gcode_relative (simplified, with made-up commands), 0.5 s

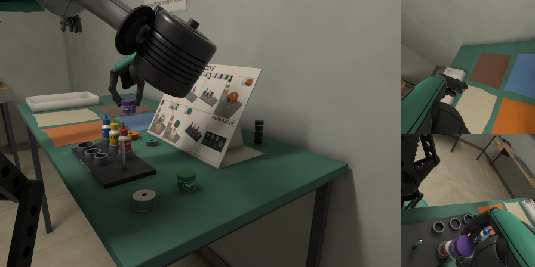R 273 -297 185, 0 -1 -100, 16 99 -1, 30, tips 15 23 124, 24 68 126, 7 67 125, -10 43 56, -22 42 51. L 596 -20 379, 1 0 -100, -100 0 -1, 96, tips 15 12 123, 21 -106 124, 4 -106 125, -13 -107 122, -28 -104 102. Base. Camera -471 -507 334, 95 2 -30, 3 -100 0

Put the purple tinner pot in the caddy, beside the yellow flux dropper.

T1 G91 G1 X15.8 Y82.0 Z-12.7 A0.0 B-0.2 C4.1 S15.2
